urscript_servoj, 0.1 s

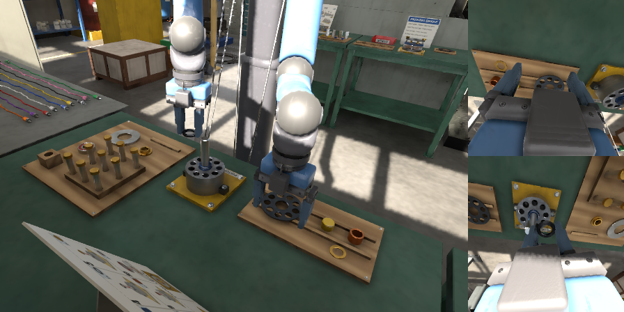R joints -41 30 82 -1 -111 20, 476 123 172, 1 -1 -100, 35 -94 1, 36. L joints 24 21 81 0 -103 -24, 523 409 97, 0 0 -100, 0 -100 0, 94. Torso joints 807. Base. Camera 956 550 516, -71 -43 -55, -55 83 5
servoj([-0.7117, 0.5164, 1.4265, -0.0124, -1.9429, 0.3548]) # right
rq_move(156) # right
servoj([0.4104, 0.3701, 1.4216, -0.0006, -1.7922, -0.4105]) # left
rq_move(0) # left
set_torso([0.807])
set_base([0.000, 0.000, 0.0000])

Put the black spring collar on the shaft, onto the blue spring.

servoj([-0.7631, 0.5349, 1.3969, 0.0011, -1.9299, 0.4854]) # right
rq_move(183) # right
servoj([0.4094, 0.3700, 1.4223, -0.0007, -1.7926, -0.4095]) # left
